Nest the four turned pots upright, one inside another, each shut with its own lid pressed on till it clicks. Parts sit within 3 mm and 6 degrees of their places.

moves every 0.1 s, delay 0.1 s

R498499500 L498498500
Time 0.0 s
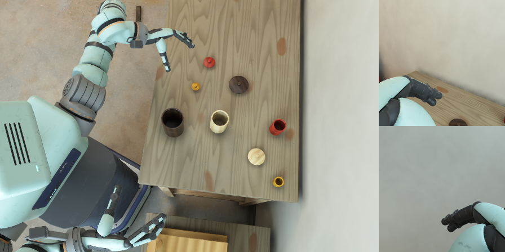C572 R474644254553508585585496447081t513490603i518589604m503590605e402666167 L490687357554570454435501424081t513510603i518411604m503411605e432708409

Lm500501500
R498498499 Li498500500m500516499
Li496500500m500537488
Li496500500m501547468
Li497500500m502535463
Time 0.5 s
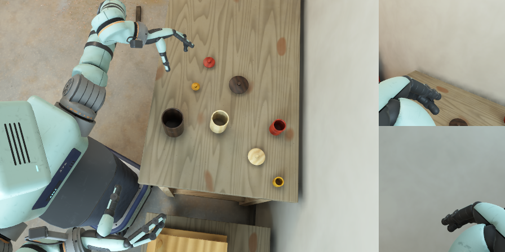C572 R474644254553508585585496447081t513490603i518589604m503590605e402666167 L490687357554570454435501424073t513510603i515411604m503438599e432708409

hold
Lm501504488
Lm500501494
Lm500500496
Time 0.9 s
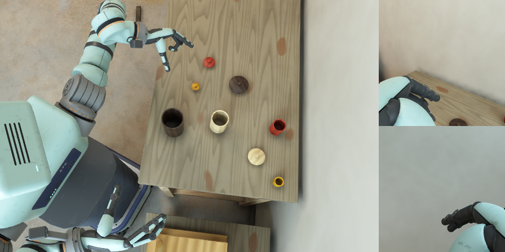C572 R474644254553508585585496447081t513490603i518589604m503590605e402666167 L490687357554570454435501424061t513511603i513411604m505463565e432708409

L501501496498500501500t500494501i500505501
L505506490496501504500t500489501i500511501e505496499
L508510485493502508500t500488501i500513501e506494500
L509512482490502511500t500488500i500513500e514495497
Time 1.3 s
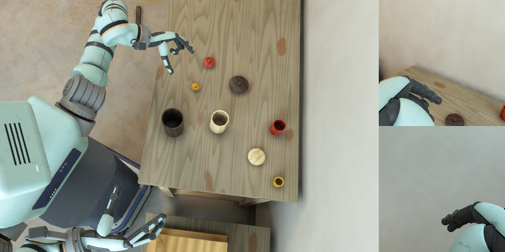C572 R474644254553508585585496447081t513490603i518589604m503590605e402666167 L491689354551571450434494425049t513503604i513420605m505463563e433708409

L509513480489502513500t500488500i500513500
L509515479489502514500t500488500i500512500
L508514479490501515500t500488500i500511500
L507514479490500515500t500491500i500505500
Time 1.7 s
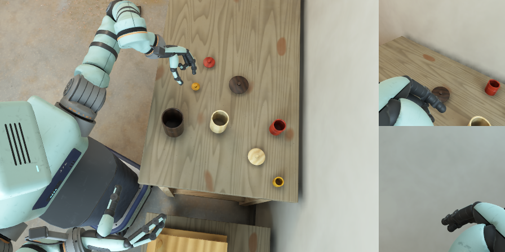C572 R474644254553508585585496447081t513490603i518589604m503590605e402666167 L496697344532570436437466430024t513487605i513437605m505463563e442705407

L505514480491499516500t500498500i500504500
L504515481493497516500t500498500
L504515481494496516500t500496499i500506499m500500499
L504515481495495517500t501484496i502517495m500500497
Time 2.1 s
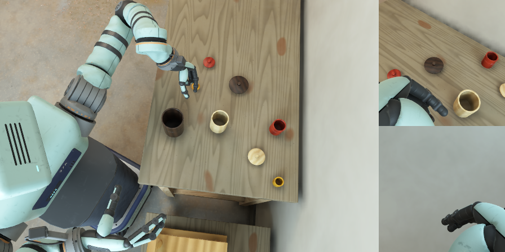C572 R474644254553508585585496447081t513490603i518589604m503590605e402666167 L499704335518568429451443434017t513482604i513441605m505463563e449702404

L503515483496494517500t500496499i500504499m500500499
L502514485497494516500t500503501i499494501m500500501
L501514487498493516500e516493491
L500514488499491516500e515492491
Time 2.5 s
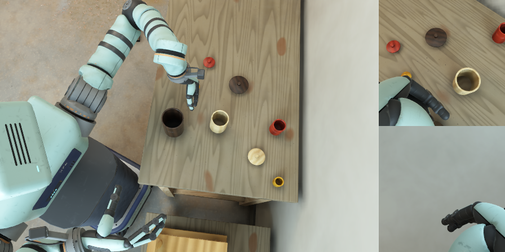C572 R474644254553508585585496447081t513490603i518589604m503590605e402666167 L500711329508568427471431433012t513478604i513444604m505463562e454699401

L500513490501490515500
L501513492502490514500
L501512494502489514500
L500511496503488513500
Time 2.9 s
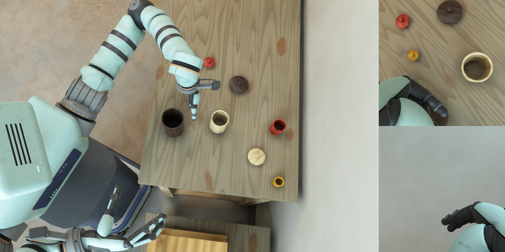C572 R474644254553508585585496447081t513490603i518589604m503590605e402666167 L501718324503570429498429430016t513481605i513441605m505463562e460694398

L499511498504487512500
L500510499504487512500
L500510501504487512500
L500509502505486511500
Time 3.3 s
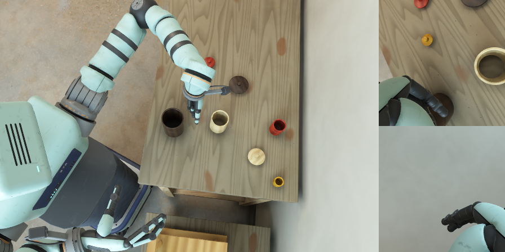C572 R474644254553508585585496447081t513490603i518589604m503590605e402666167 L501724324503575434529436429016t513481605i513441605m505463562e463686394

L500508503506486510500
L500508504506486509500
L500507506506485509500
L501506508506485508500
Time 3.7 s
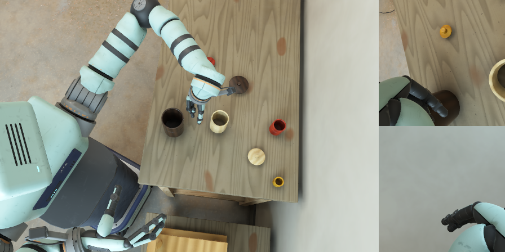C572 R474644254553508585585496447081t513490603i518589604m503590605e402666167 L502728326505580441551447432016t513481605i513441605m505463562e465682391

L501506508506485508500
L500506508506485508500
L500505510506485507500
L500504511506484506500
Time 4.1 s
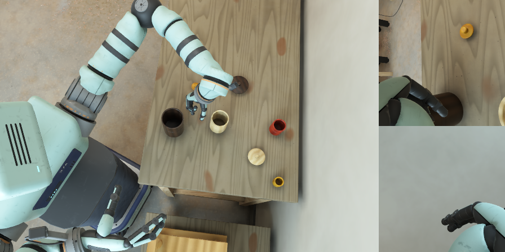C572 R474644254553508585585496447081t513490603i518589604m503590605e402666167 L503732330507586449572461442016t513481605i513441605m505463562e466679389

L501503511507484506500
L500503512507484506500
L500503512506484506500
L500503513506484506500
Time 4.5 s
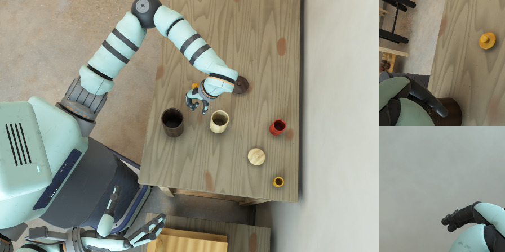C572 R474644254553508585585496447081t513490603i518589604m503590605e402666167 L504734336510592461589474462016t513481605i513441605m505463562e466679389

L499502514506484505500
L500502514506484505500
L499502514506483505500
L499501515506483505500
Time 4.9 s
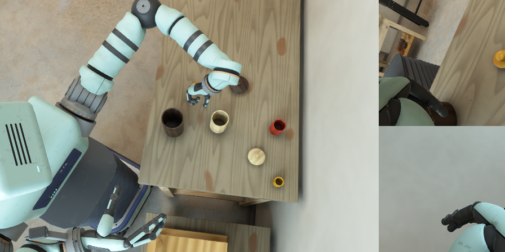C572 R474644254553508585585496447081t513490603i518589604m503590605e402666167 L505736342510595471597484480016t513481605i513441605m505463562e465681390

L499501515506483505500
L498501516506483504500
L498502516506484504500e496506505
L498502516506484504500e495504505
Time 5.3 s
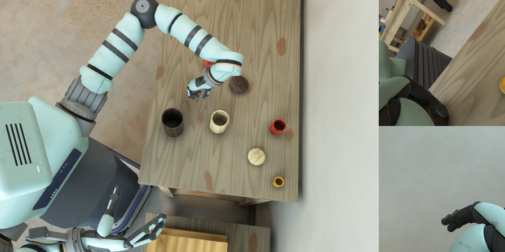C572 R474644254553508585585496447081t513490603i518589604m503590605e402666167 L505738349509598482599492505016t513481605i513441605m505463562e464685393

L497502516505483504500e494506506
L497502517505482504500
L497503517505483504500
L497503517504483504500
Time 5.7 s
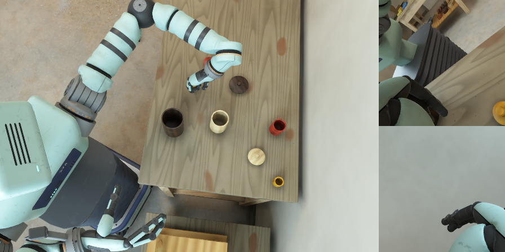C572 R474644254553508585585496447081t513490603i518589604m503590605e402666167 L504740357506599491595497531016t513481605i513441605m505463562e461689396

L496505517504483504500
L495507517504483504500
L496508514503486503500
L497508509503490502500
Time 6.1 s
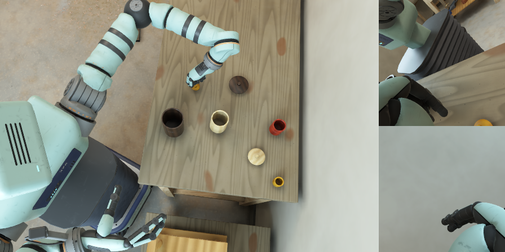C572 R474644254553508585585496447081t513490603i518589604m503590605e402666167 L503743364501600498584500554016t513481605i513441605m505463562e457695400

L497506505502494501500
hold
hold
hold
hold
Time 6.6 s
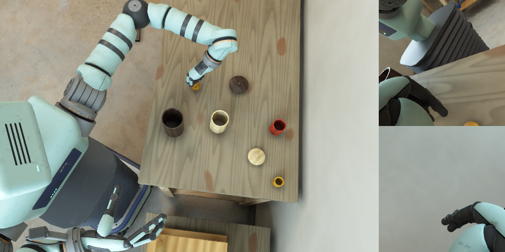C572 R474644254553508585585496447081t513490603i518589604m503590605e402666167 L503745366500600500580500560016t513481605i513441605m505463562e455697401

hold
L498497500
L497496500
hold
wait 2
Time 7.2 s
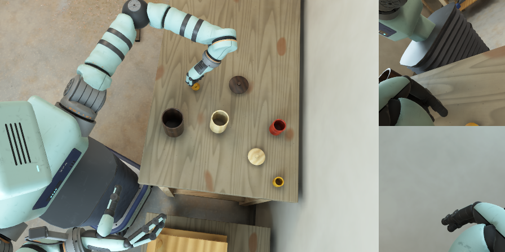C572 R474644254553508585585496447081t513490603i518589604m503590605e402666167 L502745366500600500580500560016t513481605i513441605m505463562e454697401

L499505500t500496500i500503500
L500512501
L500515502i500504500
L499514501t500496499m500500499
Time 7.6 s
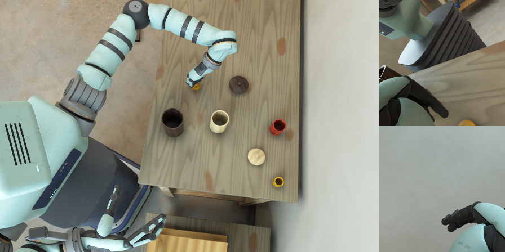C572 R474644254553508585585496447081t513490603i518589604m503590605e402666167 L503749367500600500580500560012t513478605i513443605m505463562e455698401

L498511500t500498500i500501500m499500500
L499507500t500496500i500504500m500500501
L499503500m500500501
Lt500496500i500504500
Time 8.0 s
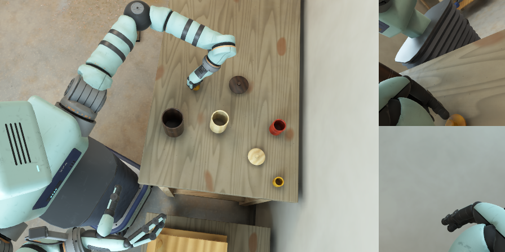C572 R474644254553508585585496447081t513490603i518589604m503590605e402666167 L503754367500600500580500560006t513474604i513447605m505464563e456700401

L498498499t499496500i500504500
Lt499496500i500504500
Lt500499500i500503500
Lt501497499i501503499m500500499
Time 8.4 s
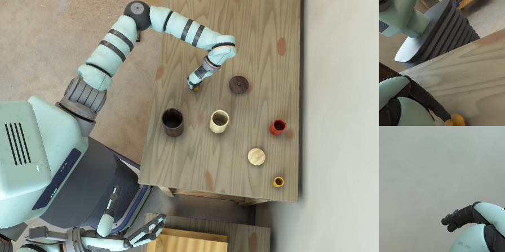C572 R474644254553508585585496447081t513490603i518589604m503590605e402666167 L503754367500600500580500560003t512472605i513449606m505464563e455700401

Lt501494498i501505498m500500497
L498497500
L498490500t501493498i501506498m500500497
L498483500m500500497
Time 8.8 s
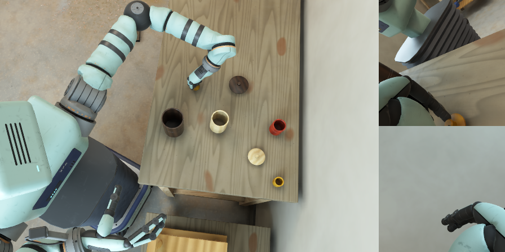C572 R474644254553508585585496447081t513490603i518589604m503590605e402666167 L503754367500600500580500560002t513471604i513450605m505463560e455700401

L498480500
L499482500m500500497
L499489500
L498495500
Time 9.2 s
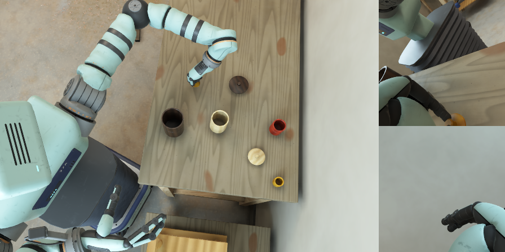C572 R474644254553508585585496447081t513490603i518589604m503590605e402666167 L503747367500600500580500560002t513471604i514450605m505463557e455697401

R499499500
hold
L499497499
L501489496500497500500
L504481492500492500500
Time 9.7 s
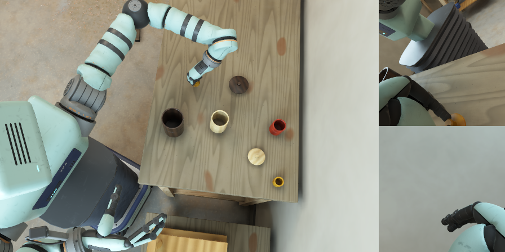C572 R474644254553508585585496447081t513490603i518589604m503590605e402666167 L503746367500600500580500560002t513471604i514450605m505463556e455697401

L511477483500488500500
L518475474500485500500
L522477468500483500500
L524481466500482499500
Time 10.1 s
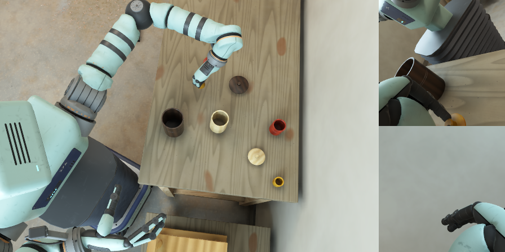C572 R474644254553508585585496447081t513490603i518589604m503590605e402666167 L509736358500600500566500575002t513471604i514450605m505463556e461694397

L522485469499484499500
L518489473499487499500
L517491476499487499500e514491488
L521491472499485499500e519519491
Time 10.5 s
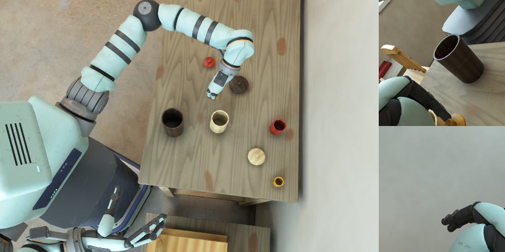C572 R474644254553508585585496447081t513490603i518589604m503590605e402666167 L519731345500600500548500588002t513471604i514450605m505463556e467687391

L525492465500483499500
L527493461500483500500
L528494461499483500500
L528495461500482499500
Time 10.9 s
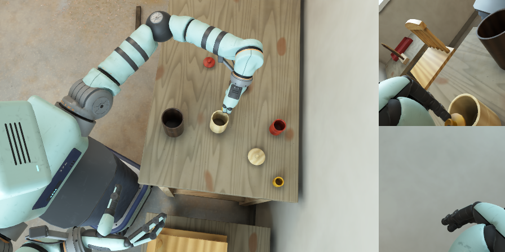C572 R474644255553508585585496447081t513490603i518589604m503590605e402666167 L529728333499600500528500596002t513471604i514450605m505463556e475697387

L527496461500482499500
L526498461500482499500
L527500462500482499500
L527502462499482498500
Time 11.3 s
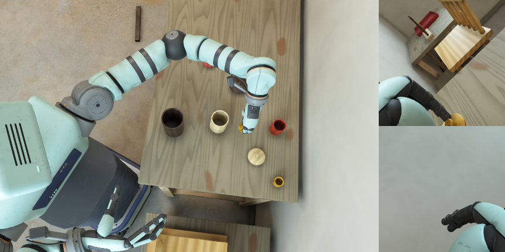C572 R474644254553508584585496447081t513490603i518589604m503590605e402666167 L542727316499600500501500600002t513471604i514450605m505463556e486704375

L527504461499482498500
L527505462500482499500
L527507462500482499500
L526510462500482499500
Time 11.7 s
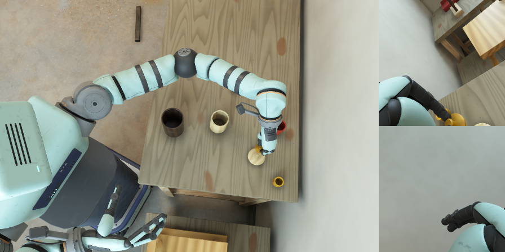C572 R474644254553508584585496447081t513490603i518589604m503590605e402666167 L556730298499600500471500596002t513471604i514450605m505463556e496708358

L526513464500482499500
L525516466500482499500
L522518469500483499500
L516516476500487498500
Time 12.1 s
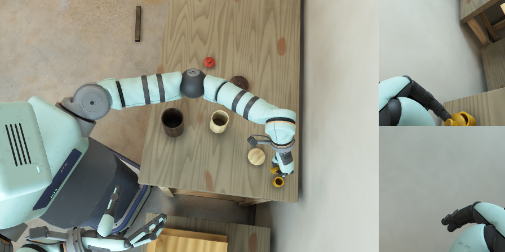C572 R474644254553508584585496447081t513490603i518589604m503590605e402666167 L568736282499600499447500585002t513471604i514450605m505463556e500710341

L510512484501491498500
L504507493
L500502498500499499500
hold
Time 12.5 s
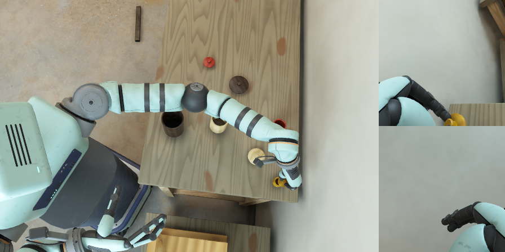C572 R474644254553508585585496447081t513490603i518589604m503590605e402666167 L573740276500600500438500578002t513471604i514450605m505463556e500711336

hold
hold
hold
L497506503
L496514505
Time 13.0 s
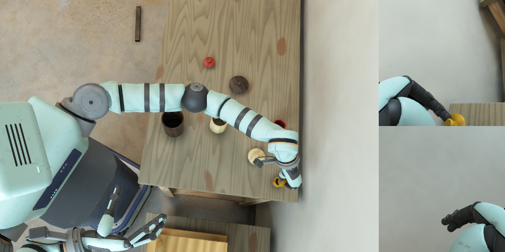C572 R474644254553508585585496447081t513490603i518589604m503590605e402666167 L573741277500600500438500578002t513471604i514450605m505463556e500712337

L497515504
L498513502
L498512500
L498512500t502494498m500500499
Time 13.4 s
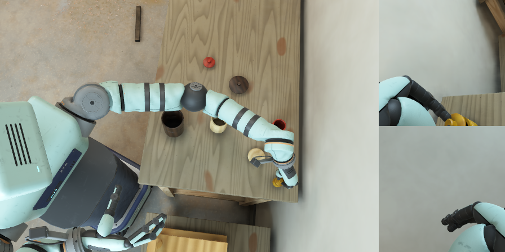C572 R474644254553508585585496447081t513490603i518589604m503590605e402666167 L572748278500600500438500578002t513471604i514450605m505463556e499716338

L498512500
L499515500
L499516500t500494499
L499515500
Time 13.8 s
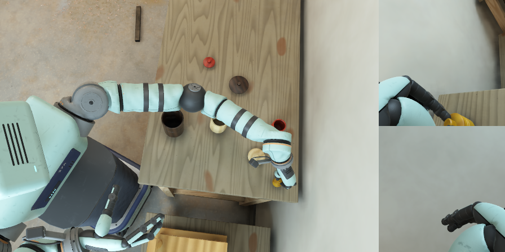C572 R472644254553508585585495447081t513490603i518589604m503590605e402666167 L572750278501600499438502578001t513470604i513450605m505463555e499717338

L501510500
L501505501
L500500501
L500496501
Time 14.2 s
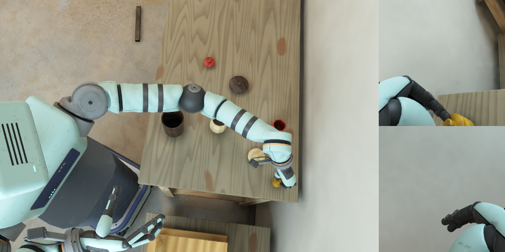C572 R473645254553508585585496447081t513490603i518589604m503590605e402666167 L572750278500600500438501578001t513470604i514450605m505463555e499716338

L499491501
L498485500
L497482500
L497483501
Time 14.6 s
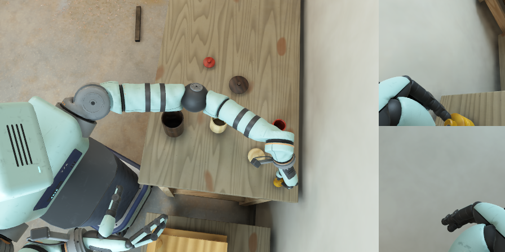C572 R474645254553508585585496447081t513490603i518589604m503590605e402666167 L573747278500600500438500578001t513470605i514450605m505463555e500715338

L498489500
hold
hold
hold
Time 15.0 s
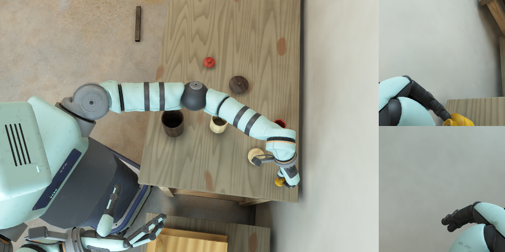C572 R474644254553508585585496447081t513490603i518589604m503590605e402666167 L572743278500600500438500578001t513470605i514450605m505463555e500713338

hold
L498495509500499500500
L499491519500497500500
L500487530500496499500
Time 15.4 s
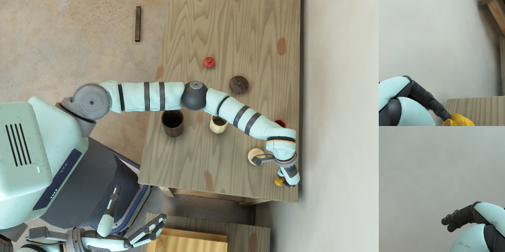C572 R474644254553508585585496447081t513490603i518589604m503590605e402666167 L572742279500600500437500578001t513470605i514450605m505463555e500712340

L501485538500495500500e496498522
L501484543500495500500
L501484545500495500500
L502485545500495500500
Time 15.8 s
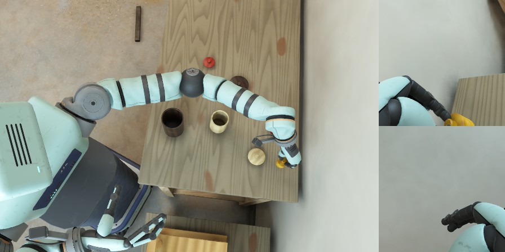C572 R474644254553508585585496447081t513490603i518589604m503590605e402666167 L573736298501600500431501573001t513470605i514450605m505463555e497710354

L502487545500494500500
L501491545500494500500t501493498
L501494542501495500500
L500498532501496500500
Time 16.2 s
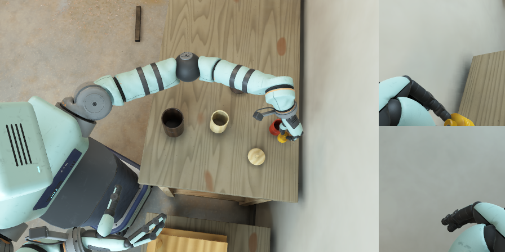C572 R474644254553508585585496447081t513490603i518589604m503590605e402666167 L574732315501600499426501567001t513470605i514450605m505463555e494708362

L499501520
L499501509
hold
hold
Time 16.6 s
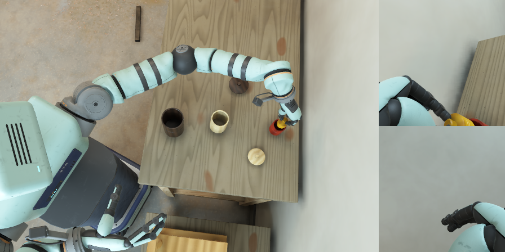C572 R474644254553508585585496447081t513490603i518589604m503590605e402666167 L575732325501600500424501565001t513470605i514450605m505463555e492707366

L498497500500499500500
L498498500
hold
hold
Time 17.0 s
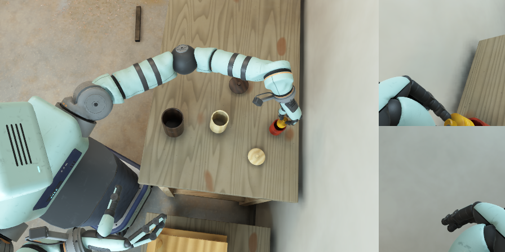C572 R474644254553508585585496447081t513490603i518589604m503590605e402666167 L575732326501600500423501564001t513470605i514450605m505463555e492707367

hold
L497504500
L497510500500500499500
L497513500
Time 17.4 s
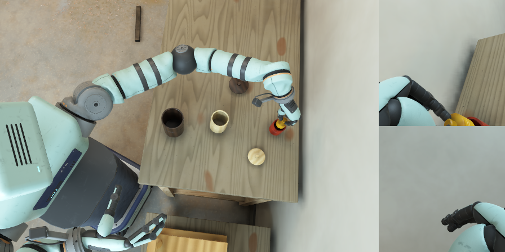C572 R474644254553508585585496447081t513490603i518589604m503590605e402666167 L575735326501600500423501564001t513470605i514450605m505463555e491709367

L498513500
L498515500
L498517499
L498514499
